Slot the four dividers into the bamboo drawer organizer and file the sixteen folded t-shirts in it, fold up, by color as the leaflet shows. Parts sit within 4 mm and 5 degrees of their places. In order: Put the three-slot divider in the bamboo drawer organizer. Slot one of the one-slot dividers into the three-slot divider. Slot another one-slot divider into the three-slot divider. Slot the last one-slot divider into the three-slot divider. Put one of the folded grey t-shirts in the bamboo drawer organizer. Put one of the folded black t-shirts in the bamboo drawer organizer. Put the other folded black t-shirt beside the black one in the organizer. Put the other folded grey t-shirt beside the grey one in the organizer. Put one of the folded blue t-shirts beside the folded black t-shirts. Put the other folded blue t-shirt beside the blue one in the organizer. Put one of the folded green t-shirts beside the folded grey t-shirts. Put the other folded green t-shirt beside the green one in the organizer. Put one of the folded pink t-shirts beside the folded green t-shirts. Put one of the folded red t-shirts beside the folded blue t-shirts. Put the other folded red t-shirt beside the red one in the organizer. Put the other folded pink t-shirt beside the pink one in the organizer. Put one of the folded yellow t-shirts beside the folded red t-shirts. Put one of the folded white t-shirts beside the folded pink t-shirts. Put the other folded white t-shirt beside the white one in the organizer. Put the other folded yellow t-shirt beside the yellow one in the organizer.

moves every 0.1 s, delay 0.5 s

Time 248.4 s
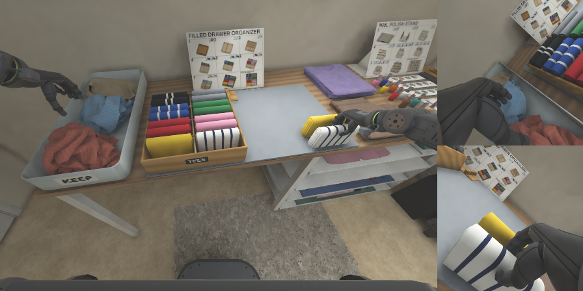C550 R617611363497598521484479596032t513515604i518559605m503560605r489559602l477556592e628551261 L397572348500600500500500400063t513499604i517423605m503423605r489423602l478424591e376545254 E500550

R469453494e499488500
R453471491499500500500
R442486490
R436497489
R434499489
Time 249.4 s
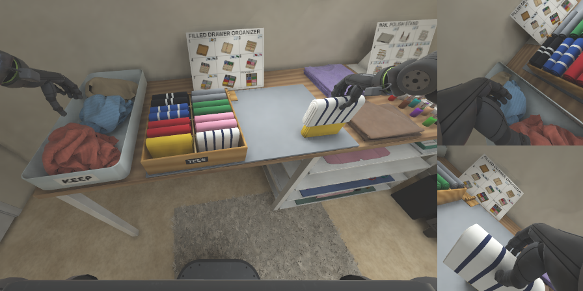C550 R594578359497598520484480597032t513515604i518559605m503560605r489559602l477556592e628543258 L398572348500600500500500400063t513499604i517423605m503423605r489423602l478424591e376545254 E500550

R435501488
R435501488e470480537
R435500488e465478538
R435500488e460478538
R435500487e456481537
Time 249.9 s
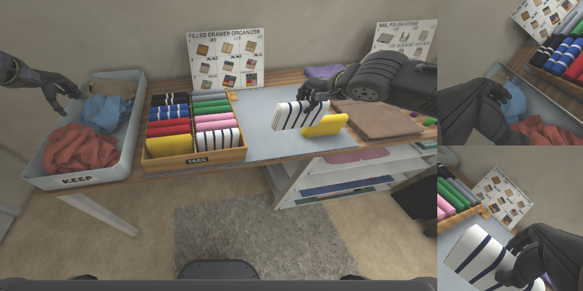C550 R565578355497598520484480597032t513515605i518559605m503560605r489559602l477556592e624537267 L398572348500600500500500400063t513499604i517423605m503423605r489423602l478424591e376545254 E500550

R435501487499500500500e452484536
R435501488e448485534
R437501488e447489531
R443501489e450490525
R459507491e462497518
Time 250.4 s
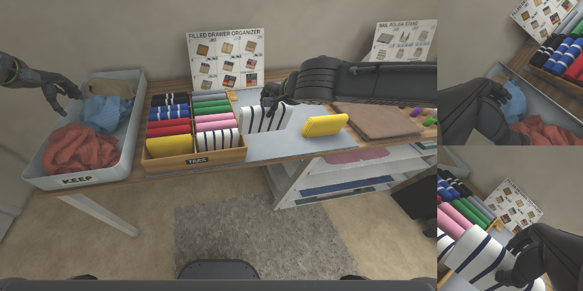C550 R536578350497598520484480597032t512515605i518559605m503560605r489559602l477556592e611529284 L398572348500600500500500400063t513499604i517423605m503423605r489423602l478424591e376545254 E500550

R476513494e476503512
R491512497e490504506
Re497501502
hold
hold
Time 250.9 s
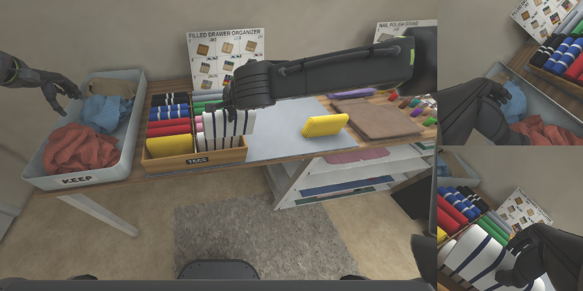C550 R508578345498598519484481597032t512515605i518559605m503560605r489559602l477556592e588524298 L398572348500600500500500400063t513499604i517423605m503423605r489423602l478424591e376545254 E500550

hold
hold
hold
R502501499
hold
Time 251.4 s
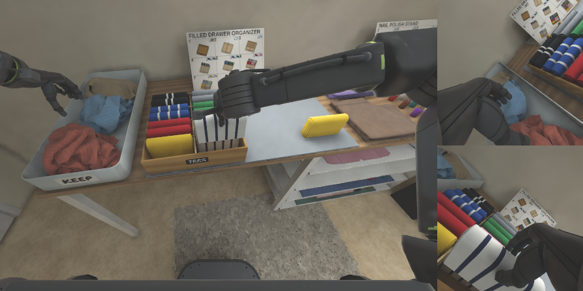C550 R504582344497598519484481597032t512515605i518559605m503560605r489559602l477556592e582525302 L398572348500600500500500400063t513499604i517423605m503423605r489423602l478424591e376545254 E500550

R502500498
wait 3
R501508499499499501500
R501516500
R501526500498500501500
R500533500499500501500
R500537499499500501500e497517507
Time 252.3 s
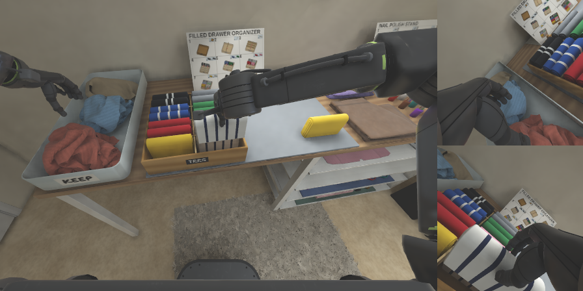C550 R504582344497598519484481597032t512515605i518559605m503560605r489559602l477556592e582525302 L398572348500600500500500400063t513499604i517423605m503423605r489423602l478424591e376545254 E500550

R501539499e495518507
R501540499e496519507
R501540498e496521507
R501534498
R501525498
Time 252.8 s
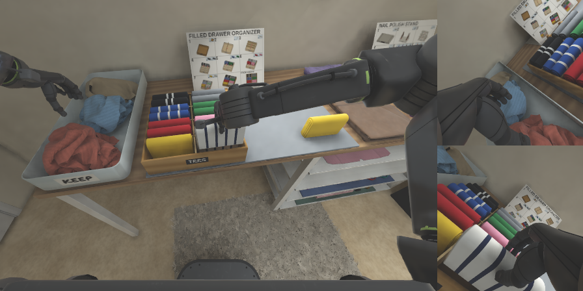C550 R504591344496599517484483597032t512515605i518559605m503560605r489559602l477556592e582529303 L398572348500600500500500400063t513499604i517423605m503423605r489423602l478424591e376545254 E500550

R501514499
hold
R501502499
hold
hold
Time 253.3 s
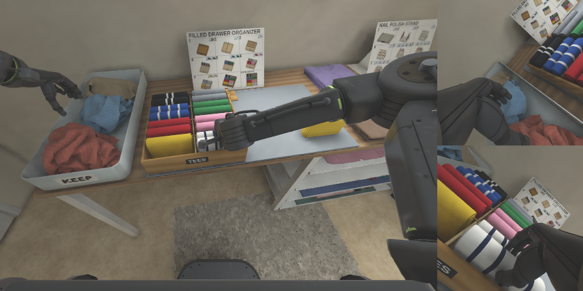C550 R504607344496599516484483597032t512515605i518559605m503560605r489559602l477556592e580539307 L398572348500600500500500400063t513499604i517423605m503423605r489423602l478424591e376545254 E500550

Rt500507499i499496499m500498500r500499500
R501501499t501500500i500499500m500499500r500499500
R501498499t500499500i500501500m500501500r500501500l500501500
R501495498t500498500i501502500m500502500r500502500l500502500
R501488498t500498500i500502500m500503500r500503500l500503500
R502481498t500497500i500503500m500504500r500504500l500504500
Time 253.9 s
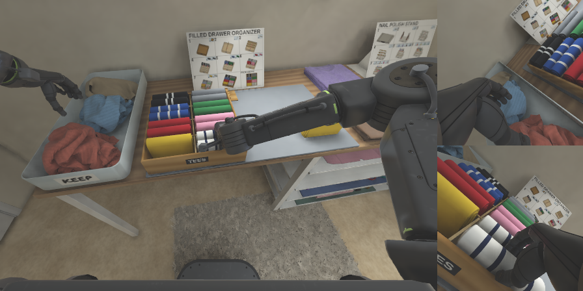C550 R504609344496599516484483597032t512515605i518559605m503560606r489559602l477556592e580541308 L398572348500600500500500400063t513499604i517423605m503423605r489423602l478424591e376545254 E500550

R508470500t500493500i500508500m500508500r500508500l500513500e509478492
R517463504t500489500i500513500m500513500r500513500l500515500e517474487
R534471509i500513500m500512500r500513500l501514499e532479481
R549485513e541492477
R559496516501500500500e547499473
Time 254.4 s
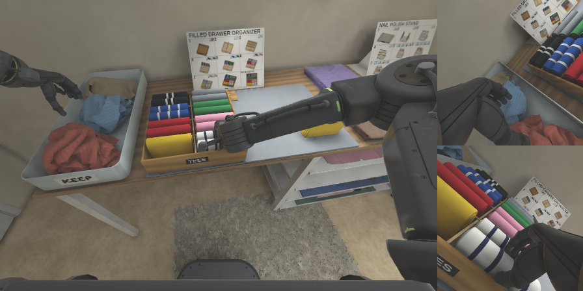C550 R504606344495599516484483597036t513513605i518562605m503562606r489562602l477559592e580540307 L398571348500600500500500400063t513499604i517423605m503423605r489423602l478424591e376545254 E500550

R562499518l500501500e546503471
R562501518l499501500e542504470
R562501517501501499500l499502499e539506469
R562501517e534505469
R562501517e530505470
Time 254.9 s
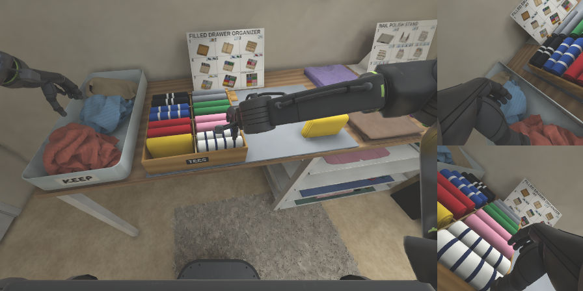C550 R519595349495598517484483597062t512502605i518577606m503577606r489577602l478576591e595533298 L398572348500600500500500400063t513499604i517423605m503423605r489423602l478424591e376545254 E500550

R562501517e526504471
R562501517501501500500e524511473
R562501517e521513475
R562500517
R562501517
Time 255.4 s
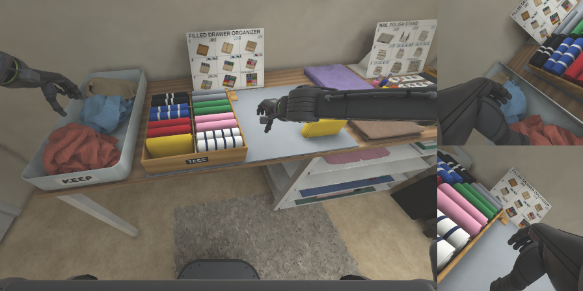C550 R543595356496598518484482597063t512501605i518577606m503577606r489577602l477576591e609535287 L398572348500600500500500400063t513499604i517423605m503423605r489423602l478424591e376545254 E500550

R561501517501501499500
R561501518e507509490
R561501517
R561500517
R561501517502500500500
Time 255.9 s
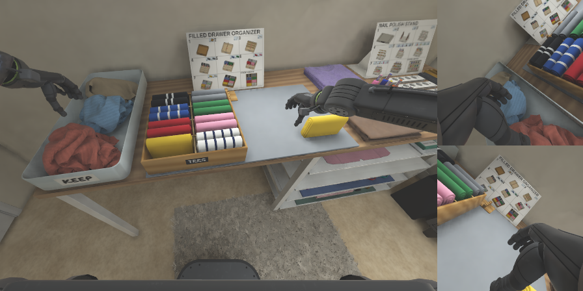C550 R571595364496598518484481597063t512501605i518577606m503577606r489577602l477576591e620540275 L398572348500600500500500400063t513499604i517423605m503423605r489423602l478424591e376545254 E500550

R557505516
R550510514
R534516509
R518519505
R506515501
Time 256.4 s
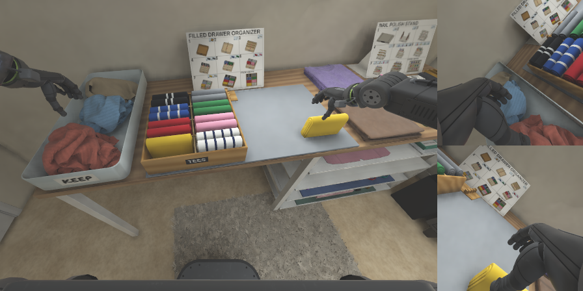C550 R598595373496598519485481597063t512501605i518577606m503577606r489577602l477576591e623544271 L398572348500600500500500400063t513499604i517423605m503423605r489423602l478424591e376545254 E500550

hold
hold
hold
hold
hold
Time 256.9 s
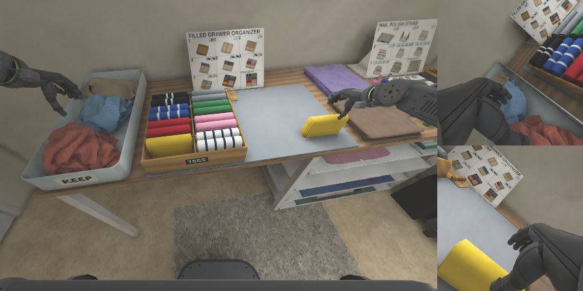C550 R615601378496598520485479597063t512501605i518577606m503577606r489577602l477576591e622549273 L397572348500600500500500400063t513499604i517423605m503423605r489423602l478424591e376545254 E500550

hold
R499500499
R498500499
hold
R499501499
R500501499
hold
R500501499t500501500i500498500m500498500r500497500l500497500
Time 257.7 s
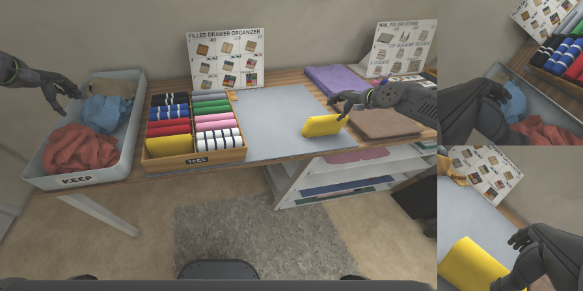C550 R615602378496598521485479597063t512501605i518577606m503577606r489577602l477576591e622550274 L398572348500600500500500400063t513499604i517423605m503423605r489423602l478424591e376545254 E500550

R500505499t500503500i500496500m500495500r500495500l500495500
R500511499r500495500l499496500
R500519500t500503500i500496500m500495500r500495500l499500499
R500524500t500503500i500496500m500495500r500495500l499502498e496505506
R500523500t500503500i500496500m500494500r500495500
R500518499t500503500i500496500m500494500r500495500l499506498
